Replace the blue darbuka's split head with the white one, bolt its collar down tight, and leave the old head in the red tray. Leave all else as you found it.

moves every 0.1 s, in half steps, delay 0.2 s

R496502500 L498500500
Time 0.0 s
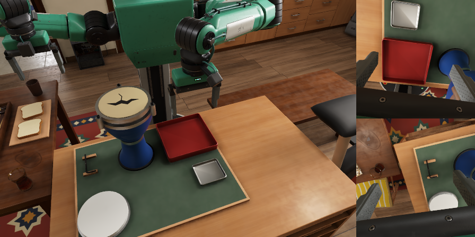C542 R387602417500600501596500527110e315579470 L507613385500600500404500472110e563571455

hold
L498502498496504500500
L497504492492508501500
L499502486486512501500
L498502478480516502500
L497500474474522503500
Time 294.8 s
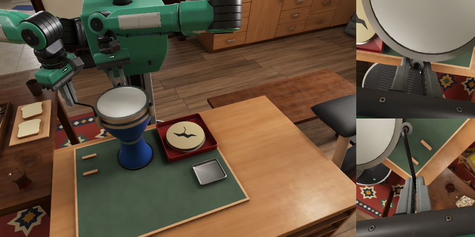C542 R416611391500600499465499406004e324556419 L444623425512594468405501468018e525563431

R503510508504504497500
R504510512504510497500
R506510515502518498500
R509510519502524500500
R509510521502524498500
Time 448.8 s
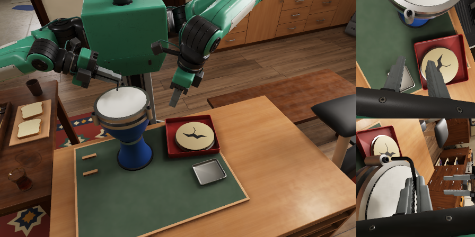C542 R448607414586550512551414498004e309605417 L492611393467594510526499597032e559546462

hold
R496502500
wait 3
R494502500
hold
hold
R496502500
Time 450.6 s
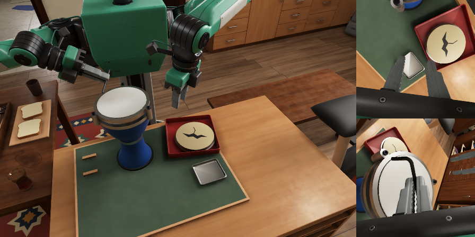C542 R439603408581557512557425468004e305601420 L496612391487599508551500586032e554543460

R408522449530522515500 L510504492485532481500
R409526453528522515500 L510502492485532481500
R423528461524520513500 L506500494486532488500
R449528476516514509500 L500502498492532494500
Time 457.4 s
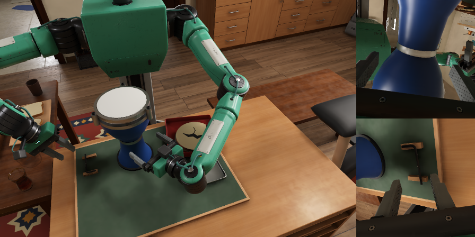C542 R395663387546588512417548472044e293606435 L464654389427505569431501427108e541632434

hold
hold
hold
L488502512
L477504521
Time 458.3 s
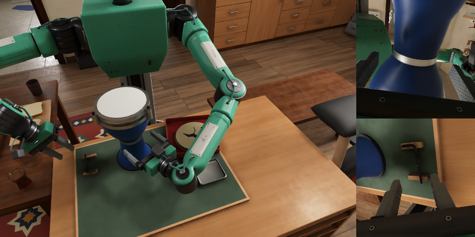C542 R395663387546588512417548472044e293606436 L458655394428500570430500428108e539637435

L461504537
L471504527
L481502517
L488502512
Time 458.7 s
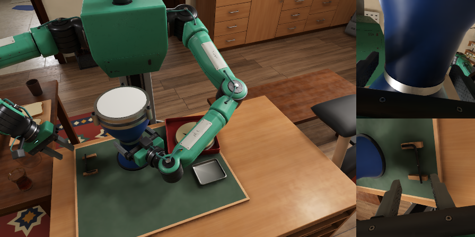C542 R395663387546588512417548472044e293606436 L448656404428500570430500428108e541639437

L492502506
hold
hold
L498500500500500500460
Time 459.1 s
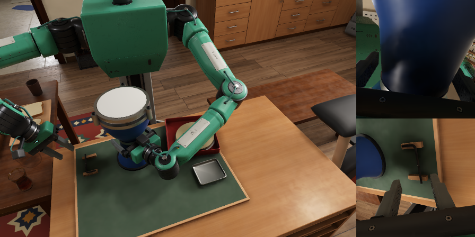C542 R395663387546588512417548472044e293606436 L445657406428500570430500428108e541640437

L498500500500500500460
L498500502500500500460
L498502500500500500460
L498502500500500498490
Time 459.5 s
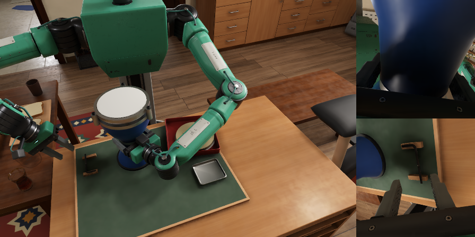C542 R395663387546588512417548472044e293606436 L445656406428500570430500428082e541640437

L498502500500500498490
L498500500500500500490
hold
hold
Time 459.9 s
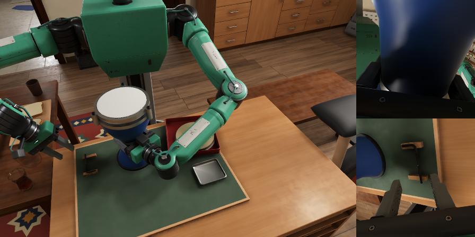C542 R395663387546588512417548472044e293606436 L445656406428500570430500428082e541640437

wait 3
L496500500500492500500
L496500498500486500500
L494500496500474500500
L494502496500468500500
L496502494500464498500e563506544
L496504494500464498500
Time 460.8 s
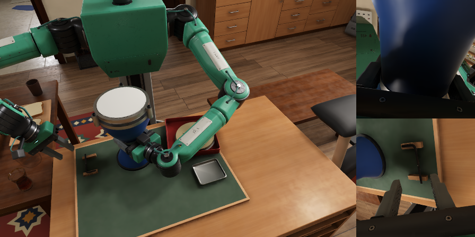C542 R395663387546588513417548472044e293606436 L445656406425500566434500425082e544641440

L496504494500464498500
L496504494500462500500
L496504494500462500500
L496506494502462500500
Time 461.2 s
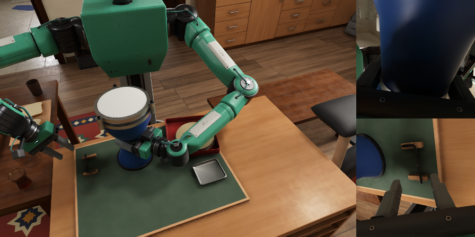C542 R395663387546588512417548472044e293606436 L444656404409500542458500409082e554643447

L496506494500462500500e548508552
L496506494500462498500
L498506492500462498500
L498506492502462500500
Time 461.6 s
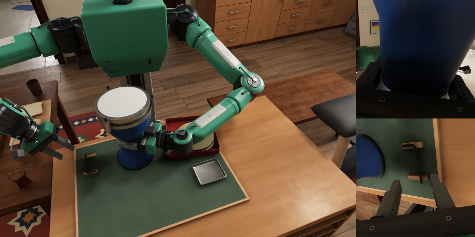C542 R395663387546588512417548472044e293606436 L443656403401499516484500401082e562645456

L500506492502462500500
L500506494500462498500
L502506494500464498500
L502506496502468500500
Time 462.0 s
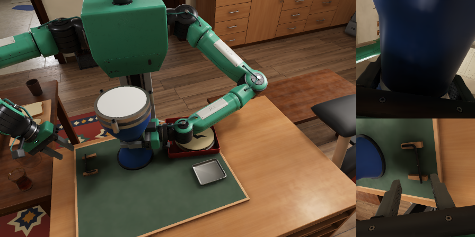C542 R395663387546588512417548472044e293606436 L443656401400499493507500400082e568647463

L500506496502474500500
L500506500502480500500
L498506502500488500500
hold
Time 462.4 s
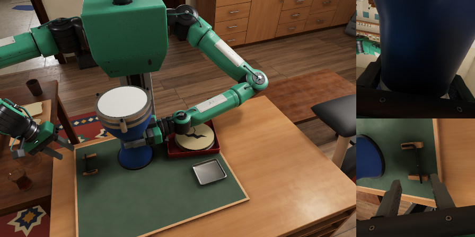C542 R395663387546588512417548472044e293606436 L444656399405500468532500405082e570650468

hold
L496506504500498498522
hold
L496502502500498500500
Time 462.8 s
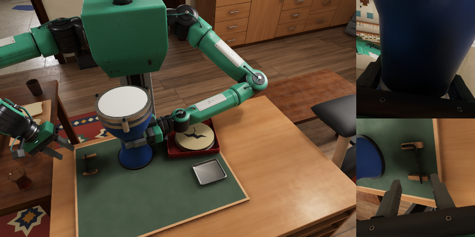C542 R395663387546588512417548472044e293606435 L444656399407499464536500407082e570651469

hold
hold
hold
hold
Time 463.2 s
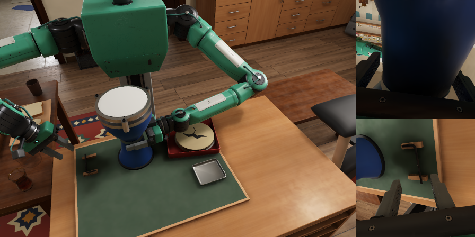C542 R395663387546588512417548472044e293606436 L444656399407500463537500407104e570651469

L496500502500506500500
L496500504500514500500
L496500506500524500500
L496502508500530500500
L496502508500534500500
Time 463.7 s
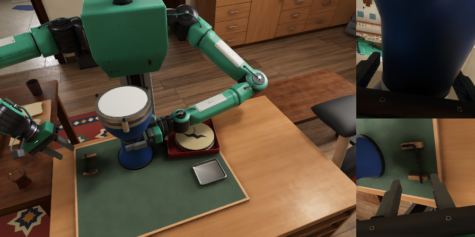C542 R395663387546588512417548472044e293606436 L444656400406500466534500406104e570650469

L496502510500536500500
L498500510500536500500e493482476
L498500510500538500500e489482474
L498500510500538498500
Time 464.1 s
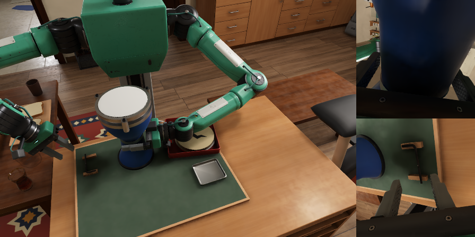C542 R395663387546588512417548472044e293606436 L444657401401500488512500401104e567648464

L498502510500538498500
L500502510500536500500
L500502510500536500500
L500500510498538500500
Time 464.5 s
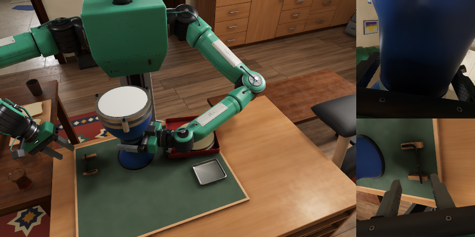C542 R395663387546588512417548472044e293606436 L444656403402500518482500402104e562644455

L500500510500538500500
L502502510500538500500
L502502510500538500500e463484465
L502500508500536500500
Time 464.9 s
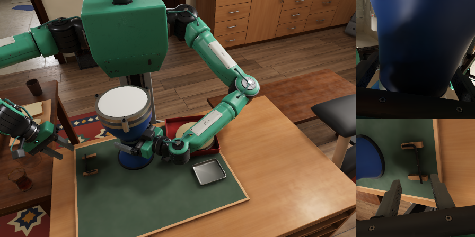C542 R395663387546588512417548472044e293606436 L444656405409500541459500409104e554643447

L502500508500532500500
L502502506498526500500
L500502504498518498500
L500502504500510498500
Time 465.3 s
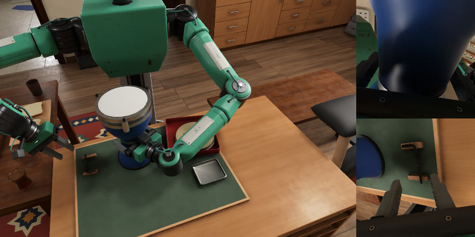C542 R395663387546588512417548472044e293606436 L445656406425499566434500425104e544640439

hold
hold
L496500500500500500460
L496500500500500500460
